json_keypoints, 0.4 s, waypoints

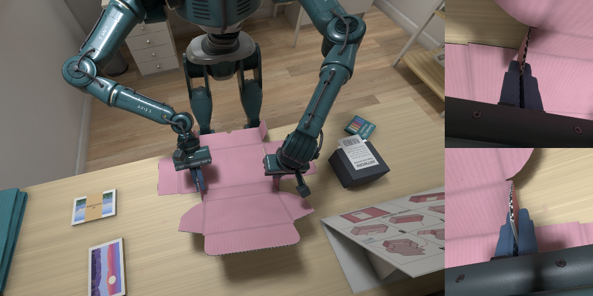R 561 -151 49, 72 8 -69, 5 -100 -7, 2. L 568 91 67, -12 -6 -99, -8 -99 7, 2. Base. Camera 814 -72 697, -51 1 -86, 14 99 -7
{"right": {"points": [474.8, -161.2, 132.3, 560.2, -140.1, 49.9, 561.3, -162.4, 48.4]}, "left": {"points": [582.7, 97.9, 185.4, 567.0, 79.8, 67.3, 568.7, 101.9, 65.8]}, "base": [0.0, 0.0, 0.000]}

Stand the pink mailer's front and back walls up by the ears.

{"right": {"points": [475.1, -161.2, 131.7, 560.0, -124.8, 50.4, 562.7, -179.0, 47.2]}, "left": {"points": [582.5, 97.9, 185.2, 567.6, 80.8, 67.0, 569.0, 100.7, 65.6]}}
